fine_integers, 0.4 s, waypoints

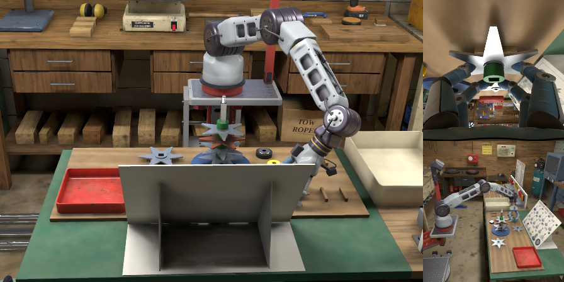R 976 106 40, 0 -56 -83, 100 0 0, 60, tips 19 -37 146, 18 38 146, -18 15 142, -18 -15 142. Base. Camera 2215 -193 844, -88 7 -47, 6 100 3
97574,10644,3992,18779,18870,-5756,5974,1904,-3734,14649,1842,3840,14643,-1842,1527,14244,-1842,-1549,14233,0,0,0

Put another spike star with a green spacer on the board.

97600,10640,3886,18776,18872,-5744,6713,1879,-4160,14662,1842,4257,14658,-1842,1993,14247,-1842,-2014,14235,-1,-1,1
